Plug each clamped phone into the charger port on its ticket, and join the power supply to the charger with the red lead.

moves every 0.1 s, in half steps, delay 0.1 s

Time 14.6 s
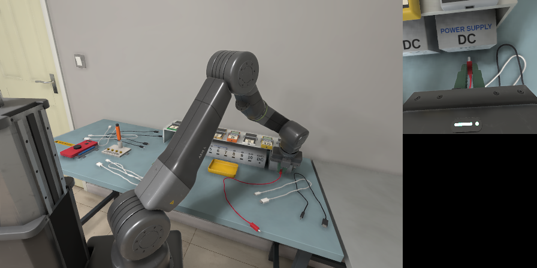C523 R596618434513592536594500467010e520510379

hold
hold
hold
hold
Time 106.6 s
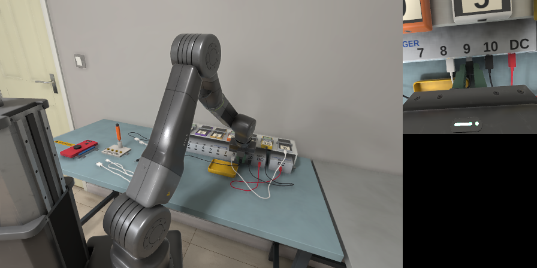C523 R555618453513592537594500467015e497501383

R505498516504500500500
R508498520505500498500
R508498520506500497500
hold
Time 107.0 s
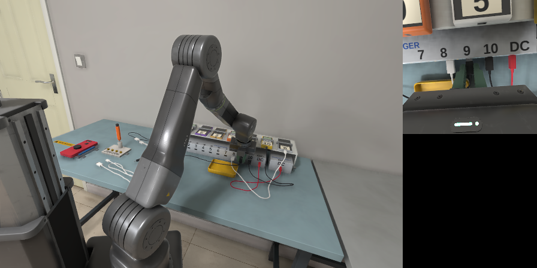C523 R555618453512592536595500467015e498502384

hold
hold
R508498520
R508498523508500498500
R510498528511500497500
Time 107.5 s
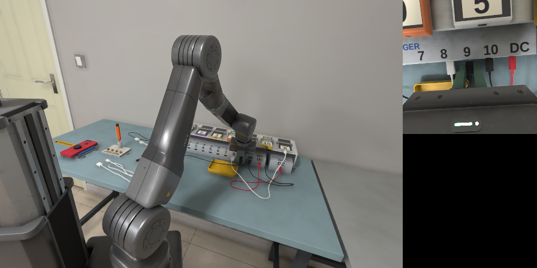C523 R555618454513592537594500467015e498502385

R512498529
R510498528
hold
hold
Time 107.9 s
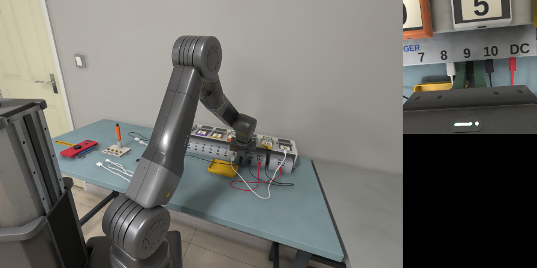C523 R556618454512592538594501467015e498503385

R509498525509500496500
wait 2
R505498512504500497500
R500498500501500498500
R499498497501500498500
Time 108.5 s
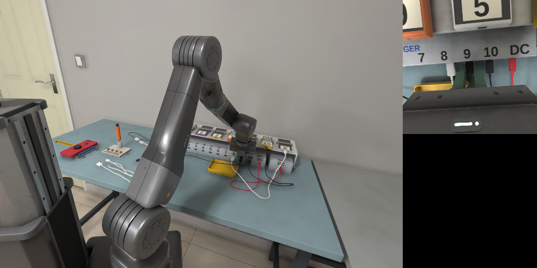C523 R556618455512592537595500467015e498503385

hold
R498498499
hold
R498498499500500500510
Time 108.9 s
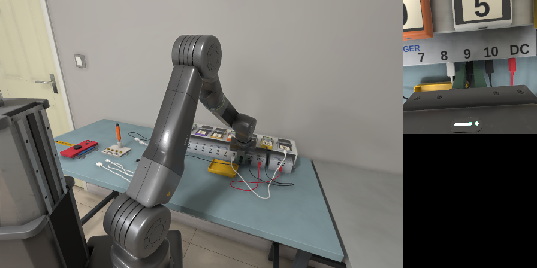C523 R556618455513592537595500467015e498502385

hold
hold
hold
hold
hold
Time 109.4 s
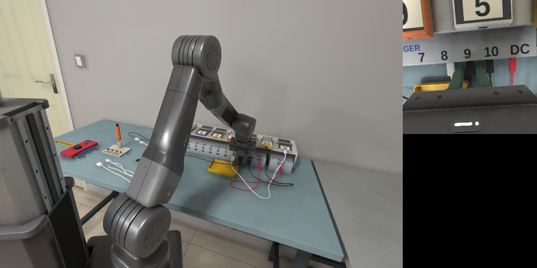C523 R556618455513592537595500467025e498502385

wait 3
R500500496
hold
R501498498
hold
R499496497
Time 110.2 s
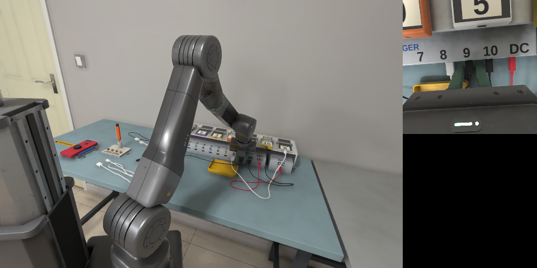C523 R556618454513592537595500467025e498502384

R497488494
R495474488
R490458481500496500500
R482448475500492500500
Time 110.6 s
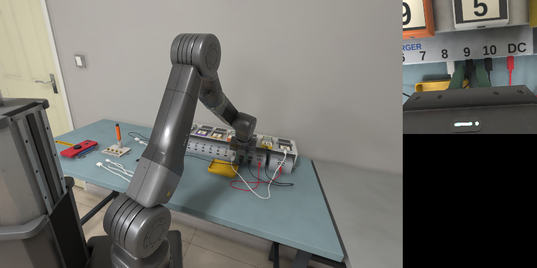C523 R555616453513592537595500467025e497501383

R472436472500484500500
R463428471500476500500
R458424469500470500500
R458426469500470500500
